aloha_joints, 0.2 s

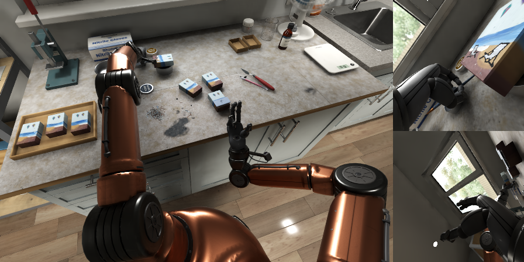R joints 19 88 36 113 -80 -97 132, 411 70 159, -1 0 100, 73 69 0, 71, tips 12 -2 105, 20 81 105, 5 81 106, -9 33 55. L joints 33 61 -16 38 26 15 -31, 646 628 14, 27 16 -95, -82 -48 -31, 0, tips 15 -31 90, 16 -46 92, 5 -37 54, -8 -36 48. Torso joints 90. Camera 45 33 568, 51 26 -82, 46 -89 0
[0.573, 1.073, -0.281, 0.663, 0.446, 0.269, -0.544, 0.00, 0.015, -0.031, 0.090, 0.016, -0.046, 0.092, 0.005, -0.037, 0.054, -0.008, -0.036, 0.048, 0.329, 1.541, 0.621, 1.965, -1.388, -1.696, 2.309, 0.88, 0.012, -0.002, 0.105, 0.020, 0.081, 0.105, 0.005, 0.081, 0.106, -0.009, 0.033, 0.055, 0.090]

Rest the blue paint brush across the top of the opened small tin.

[0.573, 1.072, -0.281, 0.663, 0.446, 0.268, -0.544, 0.05, 0.015, -0.026, 0.090, 0.015, -0.051, 0.092, 0.005, -0.037, 0.054, -0.008, -0.036, 0.048, 0.329, 1.541, 0.621, 1.965, -1.388, -1.696, 2.309, 0.87, 0.012, -0.002, 0.105, 0.020, 0.081, 0.106, 0.005, 0.081, 0.106, -0.009, 0.034, 0.055, 0.090]
